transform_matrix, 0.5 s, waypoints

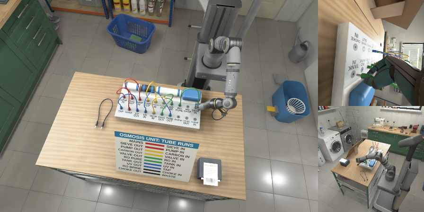R 470 -89 97, -56 -30 -77, 47 -88 0, 1, tips 13 30 104, 14 50 106, 6 37 53. Base. Camera 1065 -273 1191, -45 -5 -89, -14 99 2
matrix: 0.680 0.470 -0.562 0.470 0.364 -0.882 -0.298 -0.089 -0.637 -0.002 -0.771 0.097; gripper: 0.001; thumb: 0.013 0.030 0.104; index: 0.014 0.050 0.106; middle: 0.006 0.037 0.053
base: 0.000 0.000 0.000

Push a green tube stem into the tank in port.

matrix: 0.638 0.469 -0.611 0.468 0.336 -0.883 -0.327 -0.088 -0.693 0.003 -0.721 0.093; gripper: 0.000; thumb: 0.016 0.051 0.095; index: 0.017 0.027 0.095; middle: 0.006 0.038 0.053
